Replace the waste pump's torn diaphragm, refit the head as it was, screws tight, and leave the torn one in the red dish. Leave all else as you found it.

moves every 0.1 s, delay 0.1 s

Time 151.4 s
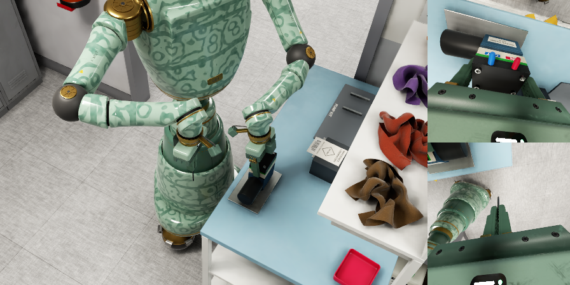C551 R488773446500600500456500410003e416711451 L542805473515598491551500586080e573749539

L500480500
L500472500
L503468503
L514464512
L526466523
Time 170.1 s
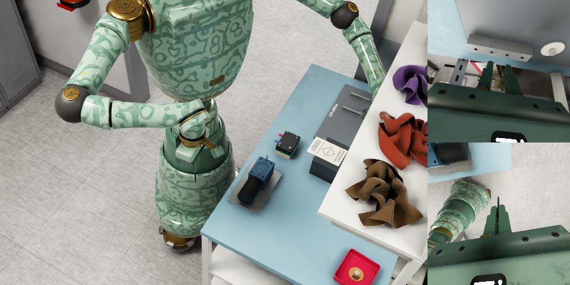C551 R489773445500600500457500410003e418711449 L663810498547582468556500583022e611736577

L502500505
L505500514500499500500
L509500526500498500500
L512500535500497500500
L514501539499497500500
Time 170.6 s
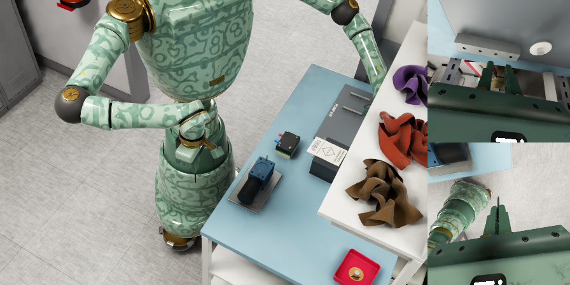C551 R489773445500600500457500410003e418711449 L666810506548582469554500584022e612735582

L513501538499497500500
L510500530
L506500518500499500500
L503500508
hold
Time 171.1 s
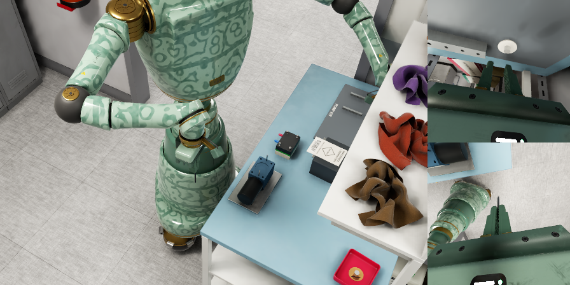C551 R489773445500600500456500410003e418711449 L671811521549582470551500586022e614733594

L500499501
hold
L500501501
L502505504
L504511507501500499500
